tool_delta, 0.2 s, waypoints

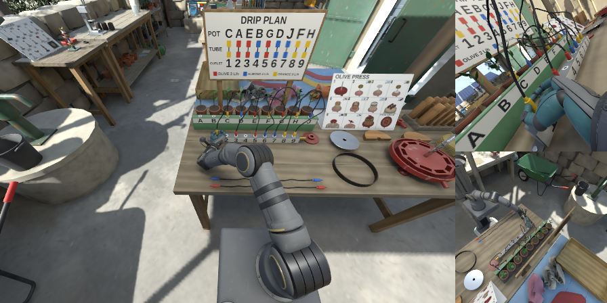R -59 591 638, -33 12 94, 94 2 33, 2, tips 15 29 90, 15 48 91, 6 38 52. Base. Head 1 50. Camera 1491, 0 77 64, 100 0 0

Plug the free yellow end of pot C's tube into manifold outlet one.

R496500500500500500498t502514494i504485490m500500500 B500500500
